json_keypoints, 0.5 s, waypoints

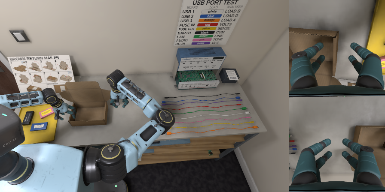R 471 -232 1067, 0 0 -100, 0 100 0, 26, tips 19 -21 131, 19 21 131, -19 21 131, -19 -21 131. L 485 119 937, 1 -10 -99, -3 99 -10, 63, tips 19 40 131, 19 -40 131, -19 -40 131, -19 40 131. Base. Camera -60 -315 1849, 59 -7 -80, -8 -100 3
{"right": {"points": [471.4, -232.5, 1186.8, 471.1, -255.0, 1066.7, 471.0, -209.1, 1066.9], "thumb": [18.7, -21.2, 130.9], "index": [18.6, 20.8, 131.0], "middle": [-18.6, 21.0, 131.0], "ring": [-18.6, -21.1, 131.1]}, "left": {"points": [484.6, 131.2, 1056.3, 484.1, 160.3, 932.7, 486.5, 77.8, 941.2], "thumb": [18.9, 39.6, 131.0], "index": [18.6, -39.6, 130.8], "middle": [-18.6, -39.7, 131.1], "ring": [-18.6, 39.6, 131.2]}, "base": [0.0, 0.0, 0.000]}

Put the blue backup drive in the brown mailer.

{"right": {"points": [471.4, -232.0, 1186.5, 471.6, -254.4, 1066.4, 471.5, -208.7, 1066.6], "thumb": [18.8, -21.4, 130.9], "index": [18.6, 20.8, 131.6], "middle": [-18.6, 21.3, 131.6], "ring": [-18.6, -21.4, 131.0]}, "left": {"points": [498.4, 238.6, 1122.8, 483.4, 277.3, 1002.8, 513.3, 199.5, 1002.9], "index": [18.6, -39.2, 130.9], "ring": [-18.6, 39.0, 130.9]}, "base": [0.8, 0.9, 0.000]}
